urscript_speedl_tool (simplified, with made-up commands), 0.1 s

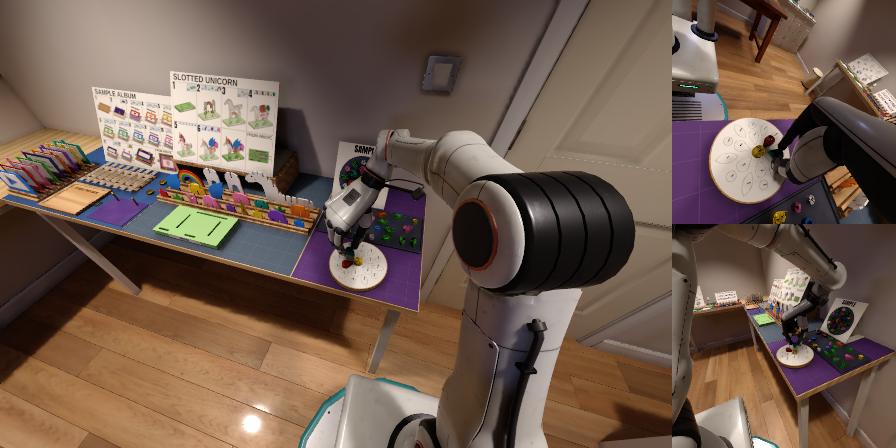R 36 552 448, 0 100 0, -84 0 -54, 7, tips 22 45 177, 23 84 178, 9 63 96, -14 58 86, -31 57 77. Camera 611, 0 71 70, 100 0 0

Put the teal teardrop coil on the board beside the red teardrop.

speedl(in_tool([0.000, -0.002, 0.018, 0.00, 0.00, 0.00]), a=5)
rq_move(246)
set_thumb([-0.005, -0.030, 0.005])
set_index([0.000, 0.020, 0.005])
set_middle([0.000, 0.000, 0.000])
set_ring([0.000, 0.000, 0.000])
set_little([0.000, 0.000, 0.000])
